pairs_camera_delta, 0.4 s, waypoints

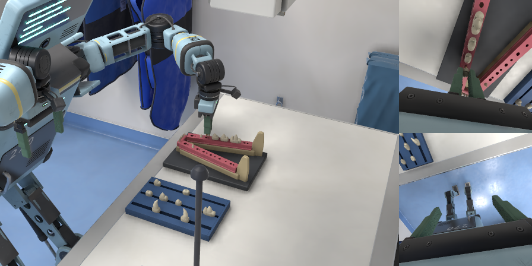R -381 16 1261, -3 83 55, -44 49 -76, 110. L 28 -14 1687, -2 83 55, -21 54 -82, 13. Base. Camera 1015, 3 -83 -55

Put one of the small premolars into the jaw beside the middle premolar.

L: position x=-1 y=+16 z=+10 rotation rx=-0.1 ry=+0.0 rz=+0.0 grip=-13 | base forward=+0 left=+0 turn_left=+0.0
